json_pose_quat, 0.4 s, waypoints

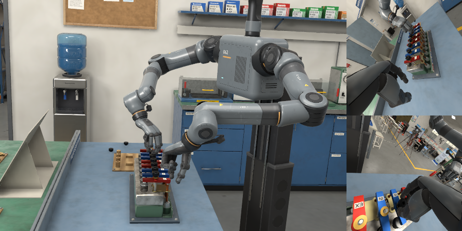R 451 -81 178, 0 0 -100, -34 94 0, 22, tips 17 28 124, 25 66 125, 6 66 125, -13 40 66. L 539 300 216, 17 4 -98, -25 97 0, 13, tips 16 -26 123, 25 -67 125, 6 -43 74, -13 -40 67. Base. Camera 1129 1417 719, -44 -87 -23, -89 45 5
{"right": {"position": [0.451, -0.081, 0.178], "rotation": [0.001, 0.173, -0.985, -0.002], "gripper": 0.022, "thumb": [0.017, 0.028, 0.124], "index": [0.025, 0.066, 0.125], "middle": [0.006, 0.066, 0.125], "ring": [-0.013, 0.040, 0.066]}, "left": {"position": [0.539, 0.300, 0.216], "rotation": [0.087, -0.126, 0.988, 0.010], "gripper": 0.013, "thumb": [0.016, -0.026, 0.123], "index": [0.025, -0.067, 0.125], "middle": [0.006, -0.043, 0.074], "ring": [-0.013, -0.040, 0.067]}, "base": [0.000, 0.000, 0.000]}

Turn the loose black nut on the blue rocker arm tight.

{"right": {"position": [0.450, -0.081, 0.178], "rotation": [0.000, 0.085, -0.996, 0.002], "gripper": 0.003, "thumb": [0.017, 0.036, 0.121], "index": [0.025, 0.061, 0.123], "middle": [0.006, 0.061, 0.123], "ring": [-0.013, 0.040, 0.064]}, "left": {"position": [0.539, 0.300, 0.217], "ring": [-0.013, -0.040, 0.066]}}
